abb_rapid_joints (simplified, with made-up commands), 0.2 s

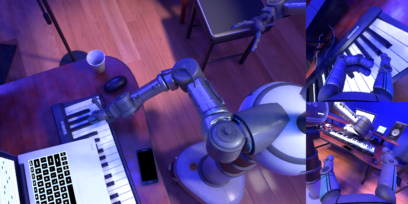R joints 109 36 39 85 27 -77 -57, 320 -70 287, -37 93 -7, 86 37 35, 83, tips 0 -50 96, 8 49 97, -8 49 97. L joints 76 -10 -69 96 147 -18 1, 297 509 121, 17 80 -57, 64 -53 -55, 24, tips 0 50 96, 8 14 65, -8 14 65. Torso joints 342. Camera -59 421 1034, 34 -15 -93, -37 -93 2
T_ROB_R: MoveAbsJ [109.3,36.4,38.9,85.5,27.0,-77.5,-56.9], v10, fine, tool0;
T_ROB_R: g_MoveTo 83.2;
T_ROB_R: Set_thumb [0.0,-49.8,96.1];
T_ROB_R: Set_index [7.6,49.0,96.9];
T_ROB_R: Set_middle [-7.6,49.0,96.9];
T_ROB_L: MoveAbsJ [76.0,-9.8,-68.7,96.1,147.2,-18.4,1.2], v10, fine, tool0;
T_ROB_L: g_MoveTo 24.1;
T_ROB_L: Set_thumb [0.0,49.7,96.1];
T_ROB_L: Set_index [7.6,14.3,64.5];
T_ROB_L: Set_middle [-7.6,14.3,64.5];
Set_torso [341.7];

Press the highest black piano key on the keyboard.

T_ROB_L: MoveAbsJ [80.0,-2.0,-64.9,85.6,140.1,-12.3,1.6], v300, fine, tool0;
T_ROB_L: g_MoveTo 24.4;
T_ROB_L: Set_thumb [0.0,50.0,96.0];
T_ROB_L: Set_index [7.6,14.2,64.9];
T_ROB_L: Set_middle [-7.6,14.2,64.9];
